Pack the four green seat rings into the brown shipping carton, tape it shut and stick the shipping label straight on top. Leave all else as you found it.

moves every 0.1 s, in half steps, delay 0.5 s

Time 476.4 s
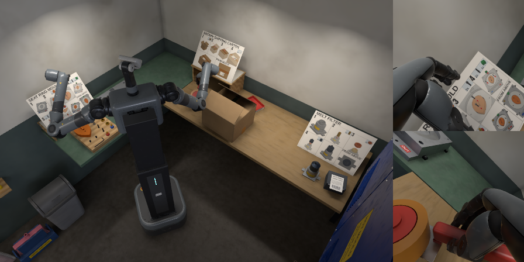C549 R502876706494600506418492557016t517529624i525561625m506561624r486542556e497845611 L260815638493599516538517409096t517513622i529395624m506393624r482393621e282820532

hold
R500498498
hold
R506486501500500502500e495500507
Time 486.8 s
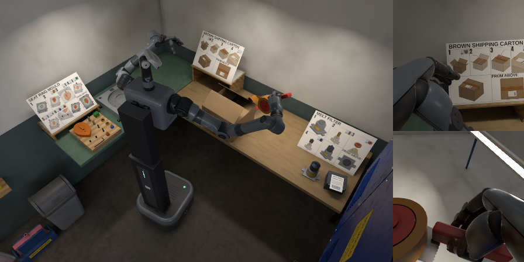C549 R610778551548534581464424554016t517529624i525561625m506562624r486543556e537829535 L464802723558579482455512411096t517513622i529395624m506393624r482393621e362822671

L610460386502508502500e579426499
L595468390504506502500e573426492
L580474398504504502500e564430487
L567480409506504503500e554432482
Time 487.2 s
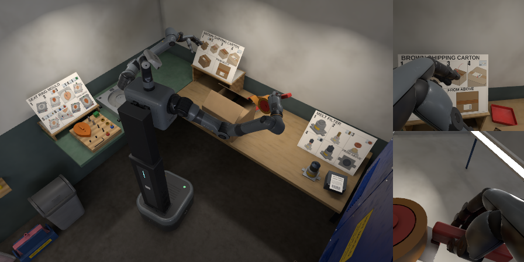C549 R611778551548534581464424554016t517529624i525561625m506562624r486543556e537829535 L495791706560574469447508416096t517513622i529395624m506393624r482393621e384809678

L558484418508502503500e549440479
L546490431508500503500e541446478
L537492442508500503500e531450479
L527496455508500501500e526464481
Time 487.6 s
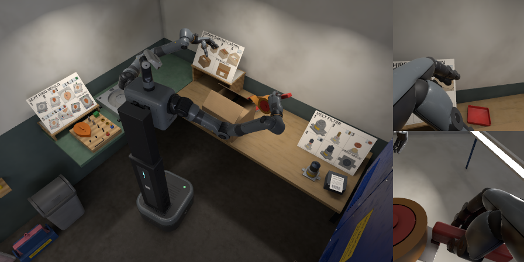C549 R611778551548534581464424554016t517529624i525561625m506562624r486543556e537829535 L522782681556574464440506420096t517513622i529395624m506393624r482393621e402793678

L520494466506498501500e518470484
L513498477504498500500e515482488
L506498487e509490493
Rt506530489m500488495
